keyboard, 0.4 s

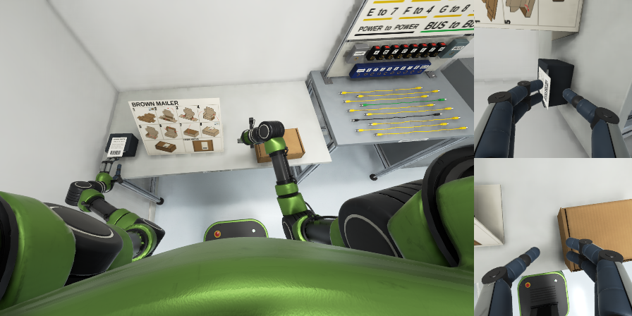R 72 756 444, 7 92 39, 99 -10 5, 40, tips 0 -29 145, 12 28 146, -12 28 146. L -594 814 348, -1 34 94, 1 94 -34, 30, tips 0 24 146, 12 -23 147, -12 -23 147. Base. Camera 1678, 0 91 42, 100 0 0

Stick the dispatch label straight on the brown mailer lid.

R> x1 L> x1 B 1 36 -0.1
